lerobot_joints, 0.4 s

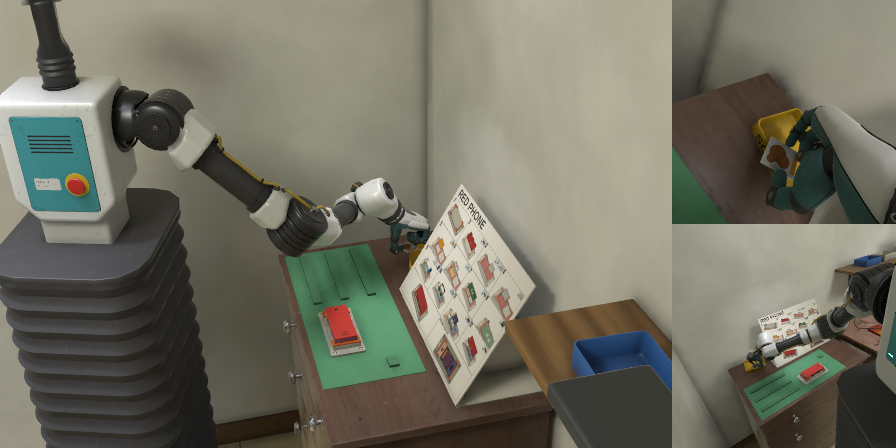R joints -7 46 75 17 -45 53, 365 -624 42, 1 0 -100, 67 -75 1, 18, tips 17 23 106, 17 70 108, 6 44 68, -10 41 61, -22 40 55. Torso joints 460. Base. Camera -1449 -735 1196, 85 14 -51, 13 -99 -5
{"j1.pos": -7.0, "j2.pos": 46.0, "j3.pos": 74.6, "j4.pos": 17.5, "j5.pos": -45.3, "j6.pos": 53.4, "grip.pos": 19, "thumb_x.pos": 17.1, "thumb_y.pos": 23.3, "thumb_z.pos": 106.4, "index_x.pos": 16.9, "index_y.pos": 69.8, "index_z.pos": 107.6, "middle_x.pos": 5.9, "middle_y.pos": 43.8, "middle_z.pos": 68.4, "ring_x.pos": -9.6, "ring_y.pos": 41.2, "ring_z.pos": 60.9, "little_x.pos": -21.6, "little_y.pos": 40.4, "little_z.pos": 55.0, "t1.pos": 460.2, "forward.pos": 0.0, "left.pos": 0.0, "turn_left.pos": 0.0}

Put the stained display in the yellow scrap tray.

{"j1.pos": 2.4, "j2.pos": 47.1, "j3.pos": 60.9, "j4.pos": 29.3, "j5.pos": -38.9, "j6.pos": 33.4, "grip.pos": 16, "thumb_x.pos": 17.0, "thumb_y.pos": 25.2, "thumb_z.pos": 105.5, "index_x.pos": 16.9, "index_y.pos": 66.8, "index_z.pos": 106.6, "middle_x.pos": 5.9, "middle_y.pos": 43.7, "middle_z.pos": 68.8, "ring_x.pos": -9.8, "ring_y.pos": 41.0, "ring_z.pos": 61.3, "little_x.pos": -21.3, "little_y.pos": 40.4, "little_z.pos": 54.9, "t1.pos": 460.2, "forward.pos": -0.1, "left.pos": 0.0, "turn_left.pos": 0.0}
